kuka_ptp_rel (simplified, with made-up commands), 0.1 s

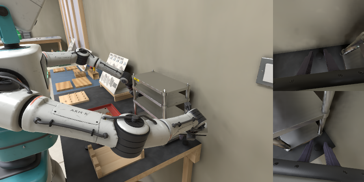R joints 67 29 -80 45 108 -48 -54, 686 -182 48, 36 50 -79, 82 -58 1, 39. L joints 86 29 -122 61 72 -33 55, 712 269 47, 57 2 -82, 3 -100 0, 40. Torso joints 384. Base. Camera 192 -678 582, 39 84 -38, 89 -44 -5

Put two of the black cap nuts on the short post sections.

R: PTP_REL {A1 -0.85, A2 -0.82, A3 0.53, A4 -1.56, A5 0.24, A6 0.26, A7 -1.40}
L: PTP_REL {A1 -1.21, A2 -0.53, A3 0.14, A4 -1.18, A5 -0.47, A6 0.69, A7 0.17}
